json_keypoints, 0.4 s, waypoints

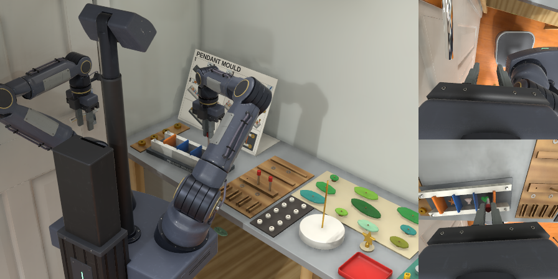R 474 32 133, -1 0 -100, -9 -100 0, 13. L 183 341 214, 0 0 -100, -9 -100 0, 40. Camera -1077 -991 1236, 71 47 -52, 55 -84 0
{"right": {"points": [474.4, 32.2, 252.7, 475.2, 48.1, 132.6, 472.3, 15.5, 132.7]}, "left": {"points": [182.5, 341.2, 333.8, 180.0, 311.5, 213.8, 185.2, 371.1, 213.8]}}

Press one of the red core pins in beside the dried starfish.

{"right": {"points": [484.8, 167.0, 251.3, 485.5, 177.1, 131.3, 483.7, 157.2, 131.3]}, "left": {"points": [182.6, 341.9, 333.3, 180.1, 312.1, 213.3, 185.2, 371.7, 213.3]}}
